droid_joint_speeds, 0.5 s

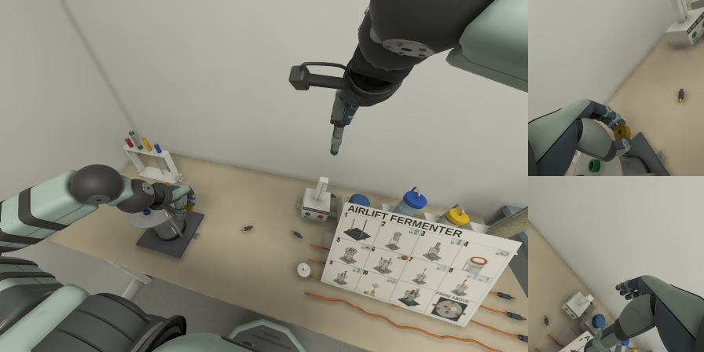R joints 158 8 68 88 74 -31 -12, 456 -21 513, 0 0 -100, 100 0 0, 81, tips 13 -10 103, 18 89 104, 3 90 105, -11 90 102. L joints 162 90 35 141 79 17 -38, 380 340 227, 0 0 -100, -100 -6 0, 18, tips 13 -24 104, 21 -54 106, 5 -54 105, -8 -36 47. Torso joints 745. Base. Camera 129 26 718, 66 19 -73, 28 -96 0

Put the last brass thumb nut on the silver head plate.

[0.00, 0.00, -0.01, 0.02, -0.02, 0.00, 0.02, 0.00, 0.000, 0.000, 0.000, 0.000, 0.000, 0.000, 0.000, 0.000, 0.000, 0.000, 0.000, 0.000, -0.86, 0.16, 0.99, -0.04, 0.14, -0.04, -0.06, 0.96, 0.000, 0.000, 0.000, 0.000, 0.000, 0.000, 0.000, 0.000, 0.000, 0.000, 0.000, 0.000, 0.005, 0.000, 0.000, 0.000]
